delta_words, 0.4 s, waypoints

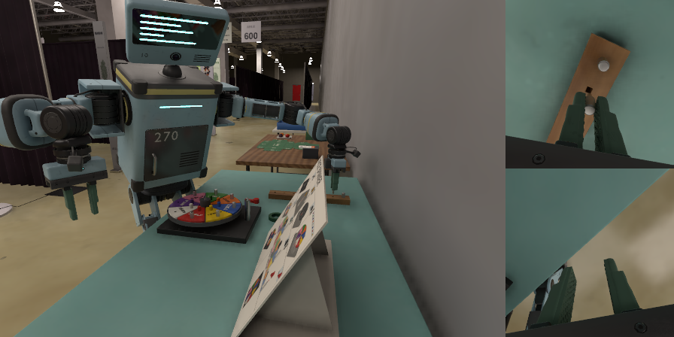R -394 265 584, 0 100 0, -68 0 -73, 32. L 330 365 1046, 0 100 0, -4 0 -100, 12. Base. Camera 433, 0 27 96, 100 0 0

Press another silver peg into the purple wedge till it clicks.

R right 0 L left 32 up 6 near 9 close 12 B500500500
